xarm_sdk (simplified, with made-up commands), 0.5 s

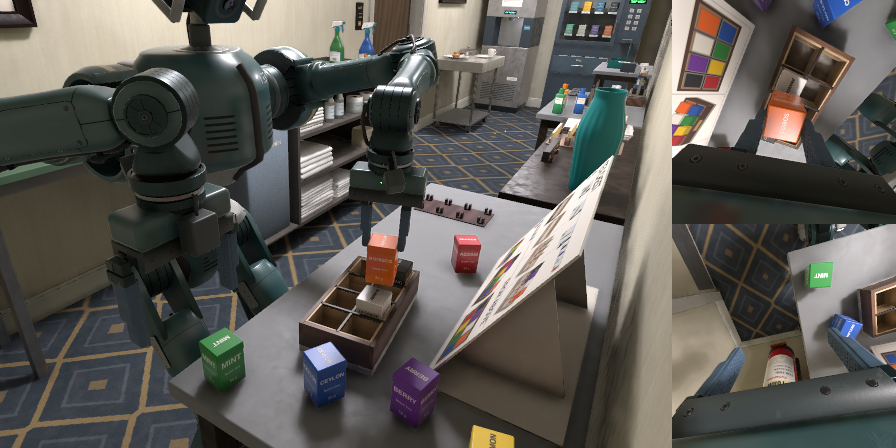R 382 -367 220, 1 0 -100, 0 100 0, 110. L 449 -35 172, 0 0 -100, -95 -31 0, 46. Base. Camera 732 -622 516, -48 76 -44, 84 55 2
right.set_servo_cartesian([381.6, -367.2, 219.5, -179.9, 0.4, -180.0])
right.set_gripper_position(850)
left.set_servo_cartesian([448.5, -34.9, 171.8, 179.9, 0.2, -72.2])
left.set_gripper_position(356)
base.move(0.0, 0.0, 0.0)

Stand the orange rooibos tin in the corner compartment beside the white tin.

right.set_servo_cartesian([381.6, -367.2, 219.3, -179.9, 0.5, -180.0])
left.set_servo_cartesian([457.0, -113.3, 164.2, 180.2, 0.2, -82.7])
left.set_gripper_position(318)
base.move(-0.2, 0.0, 0.0)
